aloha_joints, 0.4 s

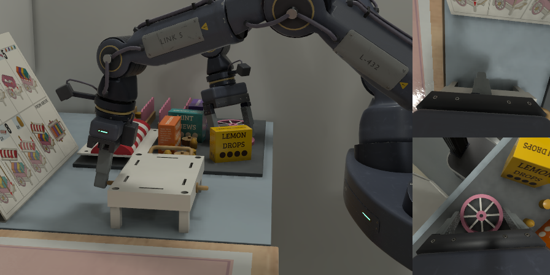R joints 30 28 1 100 -12 62 -148, 370 -361 25, -22 27 -94, 78 63 0, 100. L joints -19 62 0 56 -24 59 19, 648 23 54, 19 -3 -98, -17 -99 0, 0. Torso joints 452. Base. Camera 546 1111 444, -7 -96 -28, -100 7 2
[-0.325, 1.089, 0.002, 0.973, -0.418, 1.033, 0.330, 0.00, 0.517, 0.493, 0.025, 1.741, -0.204, 1.075, -2.590, 0.91, 0.452, 0.000, 0.000, 0.000]

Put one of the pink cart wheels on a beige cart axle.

[-0.324, 1.091, 0.001, 0.971, -0.419, 1.034, 0.329, 0.00, 0.517, 0.491, 0.026, 1.743, -0.204, 1.072, -2.591, 0.81, 0.452, 0.000, 0.000, 0.000]
